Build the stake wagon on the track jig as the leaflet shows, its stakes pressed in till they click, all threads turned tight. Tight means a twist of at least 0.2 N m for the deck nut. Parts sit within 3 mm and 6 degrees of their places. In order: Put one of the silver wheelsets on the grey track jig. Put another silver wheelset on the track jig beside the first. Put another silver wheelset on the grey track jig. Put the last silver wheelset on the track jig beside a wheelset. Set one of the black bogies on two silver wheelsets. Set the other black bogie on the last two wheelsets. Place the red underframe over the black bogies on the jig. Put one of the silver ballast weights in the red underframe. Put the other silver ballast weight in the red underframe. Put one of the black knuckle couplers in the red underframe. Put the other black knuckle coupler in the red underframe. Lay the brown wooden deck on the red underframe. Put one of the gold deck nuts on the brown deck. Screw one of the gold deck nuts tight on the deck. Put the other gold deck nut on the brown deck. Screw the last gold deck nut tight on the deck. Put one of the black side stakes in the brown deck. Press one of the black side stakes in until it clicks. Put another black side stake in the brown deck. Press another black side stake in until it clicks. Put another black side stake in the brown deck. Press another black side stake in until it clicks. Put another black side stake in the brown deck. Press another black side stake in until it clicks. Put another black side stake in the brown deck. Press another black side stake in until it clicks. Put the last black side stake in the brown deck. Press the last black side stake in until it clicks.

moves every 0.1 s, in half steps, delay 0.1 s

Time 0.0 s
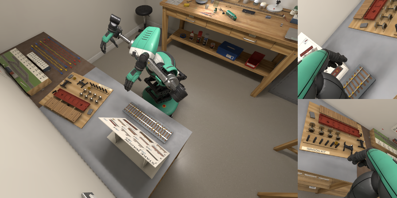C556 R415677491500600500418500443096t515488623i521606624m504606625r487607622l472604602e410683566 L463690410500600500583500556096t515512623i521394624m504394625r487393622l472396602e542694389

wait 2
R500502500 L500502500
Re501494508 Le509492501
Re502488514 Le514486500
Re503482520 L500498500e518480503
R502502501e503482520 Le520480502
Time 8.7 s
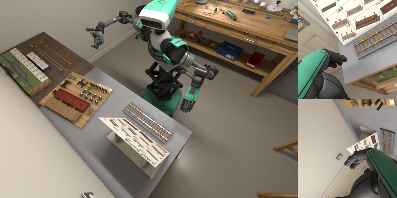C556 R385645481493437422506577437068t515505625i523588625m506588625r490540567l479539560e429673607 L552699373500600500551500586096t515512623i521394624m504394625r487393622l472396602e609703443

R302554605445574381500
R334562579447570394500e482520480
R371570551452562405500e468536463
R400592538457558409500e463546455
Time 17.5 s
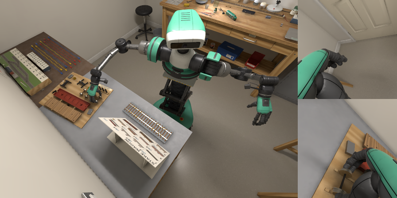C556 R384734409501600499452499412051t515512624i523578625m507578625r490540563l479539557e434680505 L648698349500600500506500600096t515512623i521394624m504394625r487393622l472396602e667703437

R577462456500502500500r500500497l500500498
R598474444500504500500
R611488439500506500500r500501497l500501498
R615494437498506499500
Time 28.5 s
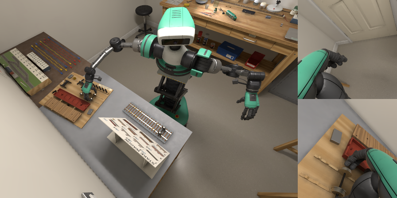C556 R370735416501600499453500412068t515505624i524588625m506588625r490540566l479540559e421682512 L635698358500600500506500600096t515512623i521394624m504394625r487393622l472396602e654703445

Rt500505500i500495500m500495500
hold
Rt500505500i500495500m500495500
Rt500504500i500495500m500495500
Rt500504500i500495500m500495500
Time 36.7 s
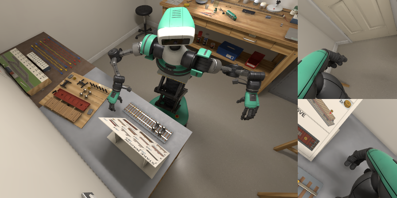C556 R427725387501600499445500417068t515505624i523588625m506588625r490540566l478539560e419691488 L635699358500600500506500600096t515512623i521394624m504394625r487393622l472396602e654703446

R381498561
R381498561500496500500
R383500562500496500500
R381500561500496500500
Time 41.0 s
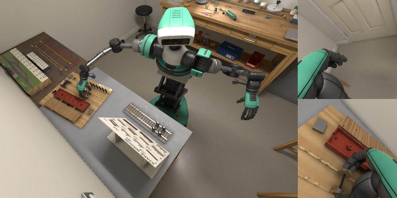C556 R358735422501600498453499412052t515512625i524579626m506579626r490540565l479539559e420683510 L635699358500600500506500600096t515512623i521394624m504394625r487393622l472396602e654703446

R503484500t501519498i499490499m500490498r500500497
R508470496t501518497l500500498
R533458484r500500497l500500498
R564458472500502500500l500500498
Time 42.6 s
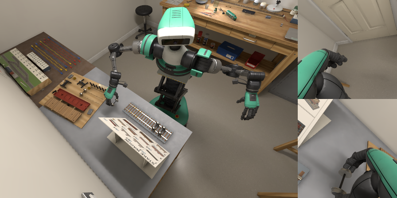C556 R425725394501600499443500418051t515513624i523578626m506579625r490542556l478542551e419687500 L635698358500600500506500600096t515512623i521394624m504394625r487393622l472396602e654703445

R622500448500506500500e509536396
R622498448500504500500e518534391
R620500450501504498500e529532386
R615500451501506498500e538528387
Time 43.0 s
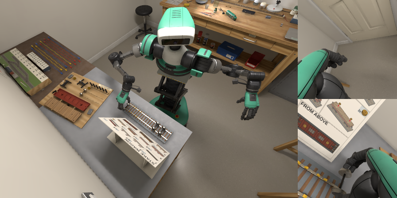C556 R449725384501600499440500420051t515513624i523578626m506579625r490542556l478542551e421695480 L635698358500600500506500600096t515512623i521394624m504394625r487393622l472396602e654703445

R598506458e538522404
R576512468500504500500e535518429
R544518482
R517514493
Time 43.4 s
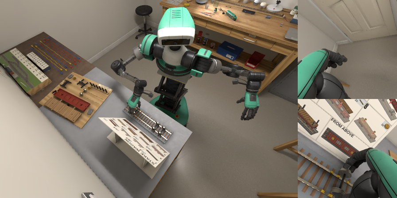C556 R468727376501600500437500422051t515513624i523578626m506579625r490542556l478542551e428699461 L635699358500600500506500600096t515512623i521394624m504394625r487393622l472396602e654703445

R502510501
hold
R500500500
hold
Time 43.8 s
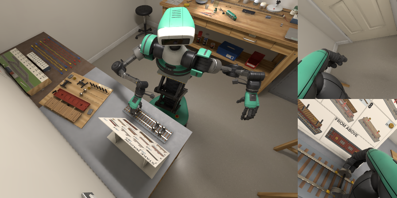C556 R469729376501600500437500422051t515513624i523578626m506579625r490542556l478542551e429701460 L635699358500600500506500600096t515512623i521394624m504394625r487393622l472396602e654703446

hold
R500504500499500502500
R500512497
R500518497
R498518499
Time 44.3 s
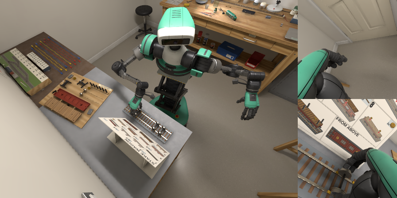C556 R469730376501600499437500422051t515513624i523578626m506579625r490542556l478542551e429701460 L635698358500600500506500600096t515512623i521394624m504394625r487393622l472396602e654703446

R500514500
R502508501
R502502501
hold
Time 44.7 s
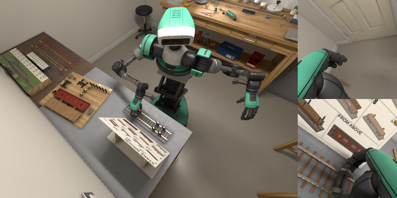C556 R469733376500600499437500422051t515513624i523579626m506579625r490542556l478542551e430702460 L635698358500600500506500600096t515512623i521394624m504394625r487393622l472396602e654703446

hold
R500502500t501509499i500495499m500495499
Rt500499500i500499500m500499500
Ri500501500m500501500
Rt500499500i500502500m500502500
Rt500499500i500502500m500502500
Rt500498500i500503500m500503500
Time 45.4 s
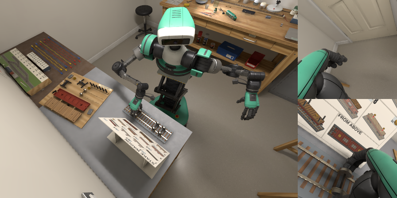C556 R469733376500600499437500422055t515511624i524581626m506581625r490542556l478542551e430702460 L635699358500600500506500600096t515512623i521394624m504394625r487393622l472396602e654703446

Rt500492500i500508500m500508500r500500503l501498502
Rt500492500i500507500m500507500r500499504l500499503
Rt500493500r500497504l501498505
Rt500499500r500499505l500499503
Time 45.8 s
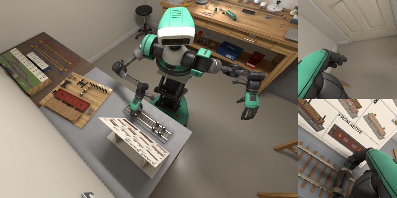C556 R469733376501600499437500422069t515504624i524588626m507588625r490541560l478541554e430702460 L635699358500600500506500600096t515512623i521394624m504394625r487393622l472396602e654703446

R500490500t500502500r500500504
R500474500r500501503l500500502
R483462507r500500502
R456460521500498500500r500500502
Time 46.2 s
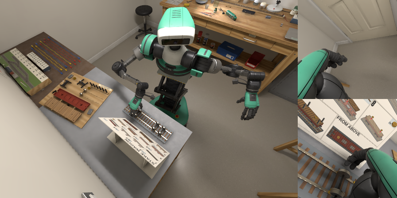C556 R469730376501600499437500422069t515504624i524588626m507589625r490541564l478540557e429702460 L635698358500600500506500600096t515512623i521394624m504394625r487393622l472396602e654703446

R421468535500496500500t500501500l501500501
R396482547500494500500l501500501e457468597
R383496552500494500500e460464613
R379500554500496500500l500499501
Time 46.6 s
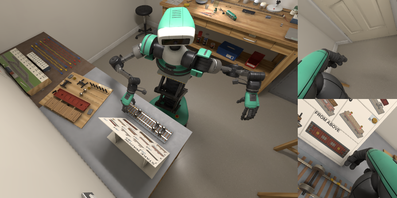C556 R452725383500600499439499421068t515505624i524588626m507589625r490541566l479540559e423697471 L635699358500600500506500600096t515512623i521394624m504394625r487393622l472396602e654703446

R379500554500496500500
R379498554500494500500
R380498553500494500500
R380500553500494500500
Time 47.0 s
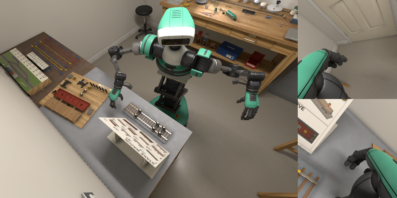C556 R428725393501600499442499418068t515505624i524588626m507589625r490541566l478539559e419690494 L635699358500600500506500600096t515512623i521394624m504394625r487393622l472396602e654703445

R379500554500496500500
R379500554500496500500
R379500554500496500500
R380500553500494500500
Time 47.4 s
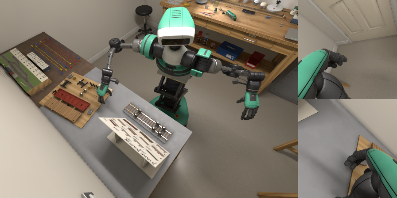C556 R404726404501600499445500416068t515505624i524588626m507589625r490541566l478539559e420682509 L635698358500600500506500600096t515512623i521394624m504394625r487393622l472396602e654703445

R379500554
R379500554500496500500
R379500554502496501500
R382500554502494501500
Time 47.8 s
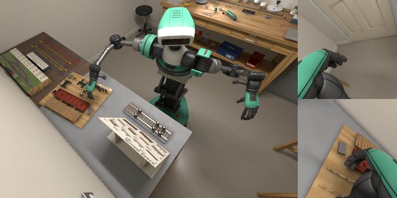C556 R380725414502600499448500415068t515505624i524588626m507589625r490541566l478539559e422678515 L635698358500600500506500600096t515512623i521394624m504394625r487393622l472396602e654703445

R382500554500494500500
R379500554499494502500
R391502548e489516463
R411508540502496501500
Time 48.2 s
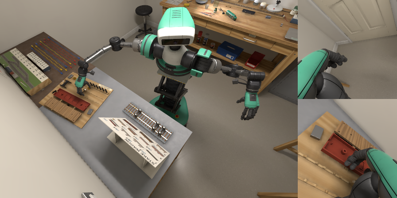C556 R356725424502600498452499413068t515505624i524588626m507589625r490541566l478539559e421680512 L635698358500600500506500600096t515512623i521394624m504394625r487393622l472396602e654703445

R439512528
R464514516
R485510507
hold
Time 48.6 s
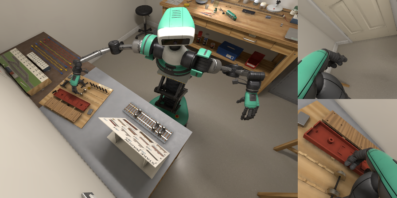C556 R345728429502600499453500412068t515505624i524588626m507589625r490541566l478539559e419683505 L635698358500600500506500600096t515512623i521394624m504394625r487393622l472396602e654703445

hold
R500500500
hold
hold
R500506500
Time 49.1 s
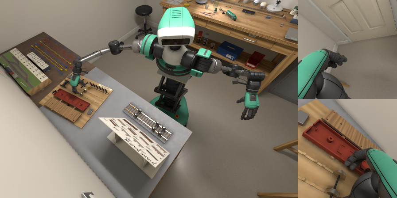C556 R345728429501600499453500412068t515505624i524588626m507589625r490541566l478539559e419683504 L635698358500600500506500600096t515512623i521394624m504394625r487393622l472396602e654703445

R501514498499500502500
R501526498
R501532498
R500526500
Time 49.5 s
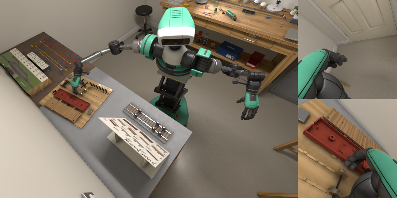C556 R345731429501600498453499412068t515505624i524588626m507589625r490541566l478539559e419684505 L635698358500600500506500600096t515512623i521394624m504394625r487393622l472396602e654703445

R500516500
hold
hold
hold
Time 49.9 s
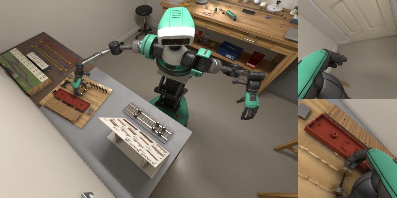C556 R345735429501600498453499412068t515505624i524588626m507589625r490541566l478539559e419685505 L635698358500600500506500600096t515512623i521394624m504394625r487393622l472396602e654703445

Rt500505500i500496500m500495500
hold
Rt500505500i500496500m500495500
Rt500505500i500496500m500495500
Rt500505500i500496500m500495500
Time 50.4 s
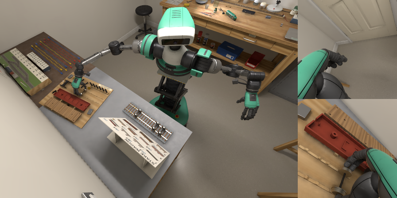C556 R345735429501600498453499412059t515510624i524584626m506583626r490541566l478539559e419685505 L635698358500600500506500600096t515512623i521394624m504394625r487393622l472396602e654703445

Rt500504500i500495500m500495500
Rt500499500i500495500m500500499
Rt500501500i500500499m500499500
Rt500508499i500498499m500496499r500500499l501500499
Rt501516499i499495500m500493499r500500497l501501497
Rt501519498i499492500m500491498
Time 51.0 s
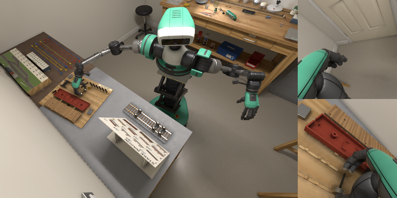C556 R345735429501600498453499412053t515512624i524580625m506580625r490541566l479539559e419685505 L635698358500600500506500600096t515512623i521394624m504394625r487393622l472396602e654703445

Rt501517498r500500497l501500497
R501492498t501518498i500490499m499489498r500500497l500500498
R501478498l500500498
R519462491t501518497r500500497l500501498
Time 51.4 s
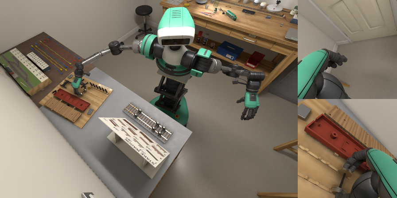C556 R345735429501600498453499412051t515514624i524580626m506580625r490540562l479539555e419685505 L635698358500600500506500600096t515512623i521394624m504394625r487393622l472396602e654703445

R550456481500502500500
R583462468500504500500i499492499r500501497l500501498
R606476460500506500500
R618488453
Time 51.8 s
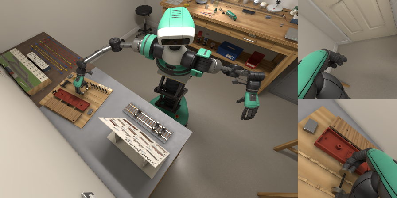C556 R353727426500600498451499413051t515513624i524579626m506579625r490541559l479540553e420681510 L635698358500600500506500600096t515512623i521394624m504394625r487393622l472396602e654703445

R622494451500504500500r500501498l500501499
R622498448498506499500
R623498450500506497500
R623498450500506497500
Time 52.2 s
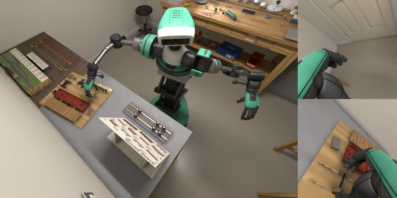C556 R380726415500600498448498415051t515513624i523579626m506579625r490542556l478542551e422677517 L635698358500600500506500600096t515512623i521394624m504394625r487393622l472396602e654703445

R622498451501506498500
R620500450500506500500
R620498450500506500500e489526460
R622498451500506497500e488530448
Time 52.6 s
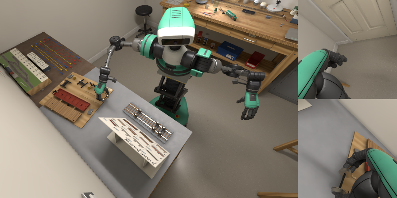C556 R401726407500600499444499417051t515513624i523579626m506579625r490542556l478542551e421679513 L635698358500600500506500600096t515512623i521394624m504394625r487393622l472396602e654703445

R622498451500506497500e488536433
R622502451501506498500
R622498448500506500500
R622498451500506500500
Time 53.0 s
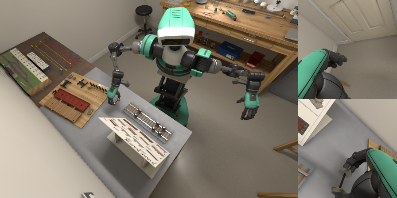C556 R426726397500600499441499419051t515513624i523579626m506579625r490542556l478542551e419687501 L635699358500600500506500600096t515512623i521394624m504394625r487393622l472396602e654703445

R622498451500504500500
R611502456500504500500e519536396
R591510464501504498500e522526413
R560514476
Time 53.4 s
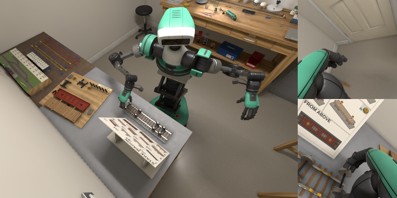C556 R452726387500600499438499422051t515513624i523579626m506579625r490542556l478542551e421696480 L635698358500600500506500600096t515512623i521394624m504394625r487393622l472396602e654703445

R530518489
R508514499t500519497m500490498r499501499
R500508500
hold
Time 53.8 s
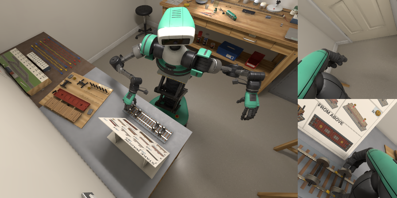C556 R458729385501600500437500422051t515513624i523579626m506579625r490543556l478542551e423699473 L635699358500600500506500600096t515512623i521394624m504394625r487393622l472396602e654703446

hold
hold
R500504500499500502500
R500510500
R500516500
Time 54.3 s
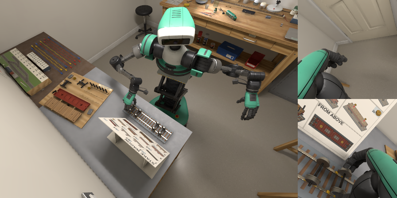C556 R458729385500600499437500422051t514513624i523579626m506579625r489543556l478542551e423699473 L635699358500600500506500600096t515512623i521394624m504394625r487393622l472396602e654703446

R500516500
R500514500
R500510500
hold
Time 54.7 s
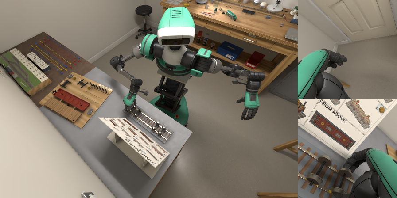C556 R458733385500600499437499422051t514513624i523579626m506579625r489543556l478542551e424700474 L635699358500600500506500600096t515512623i521394624m504394625r487393622l472396602e654703446

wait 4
R502502501
hold
hold
Rt501509499i500496500m500495499
Rt500499500i500499500m500499500
Ri500501500m500501500
Rt500499500i500502500m500501500
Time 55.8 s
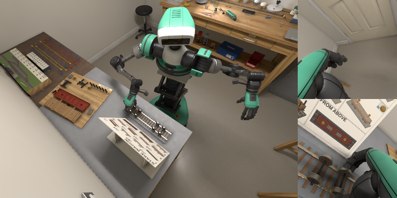C556 R458733385500600499437499422052t514513624i524580626m506580626r489543556l478542551e424700474 L635699358500600500506500600096t515512623i521394624m504394625r487393622l472396602e654703446

Rt500498500i500502500m500502500
Rt500497500i500503500m500502500
Rt501491500i500507500m500508500r500499504l501498502
Rt501491500i500506500m500506500l500499503
Rt501492500r500498507l501498506
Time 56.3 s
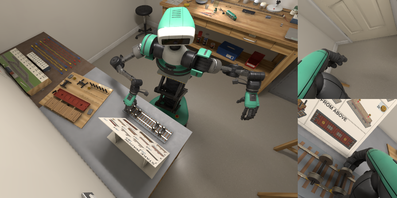C556 R458733385500600499437500422061t514509624i524585626m506585626r489542557l478541552e424700474 L635699358500600500506500600096t515512623i521394624m504394625r487393622l472396602e654703446

Rt500499500
R499496502t500502500r500501503l500500503
R499490502r500500502l500500502
R500482500t500502500r500500502
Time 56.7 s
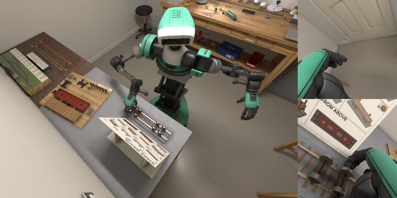C556 R458734385500600499437499422071t515503624i524588626m506588626r490540563l479539557e424700474 L635698358500600500506500600096t515512623i521394624m504394625r487393622l472396602e654703446

R500474500
R500472500l501500501
R498474499500502500500r500499501
R500482500
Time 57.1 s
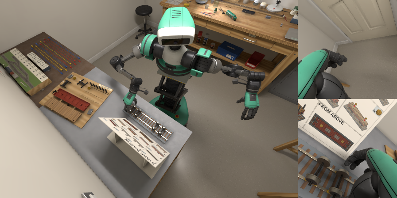C556 R458729385500600499437499422068t515505624i524588626m506588626r490541565l478539559e424699473 L635698358500600500506500600096t515512623i521394624m504394625r487393622l472396602e654703446

hold
R500498500
hold
hold
R491490506t500503500i500498500m500497500
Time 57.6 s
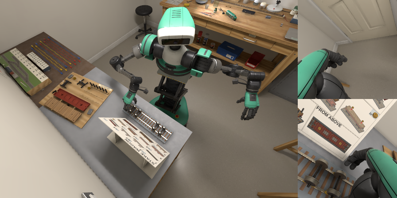C556 R458727385500600499437499423068t515505624i524588626m506588626r490540566l479539560e424699472 L635698358500600500506500600096t515512623i521394624m504394625r487393622l472396602e654703446

R478480514t500509500i500493500m500492500
R450476529t500513500i500489500m500488500
R426480543t500512500i500489500m500488500
R404490557t500510500i500488500m500489500e477456606
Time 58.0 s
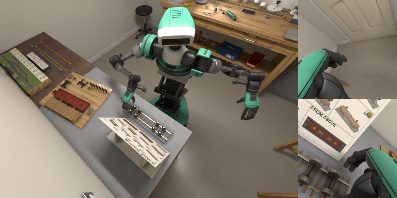C556 R455725386500600499436499423057t515511624i524584626m506583626r490540566l479539560e422697477 L635699358500600500506500600096t515512623i521394624m504394625r487393622l472396602e654703446

R391496565t500507500i500494500m500494500
R386498569t500502500i500495500m500496500
R386498569t500499500i500499500
R386498569t500503499i500496499m500497499r500500499l500500499
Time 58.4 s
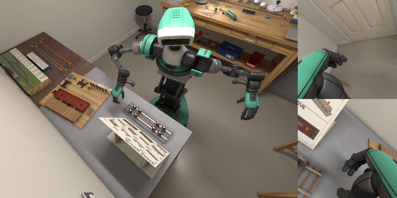C556 R433723399500600499437499423033t515523624i524571626m506570626r490540566l479539560e419687499 L635698358500600500506500600096t515512623i521394624m504394625r487393622l472396602e654703445

R386500569t500501500i500499500m500500499r500501500l500499500
R384498568t500504499i500497499m500498499l500500499
R386500569t500500501i500501500m500501500l500500501
R386500569
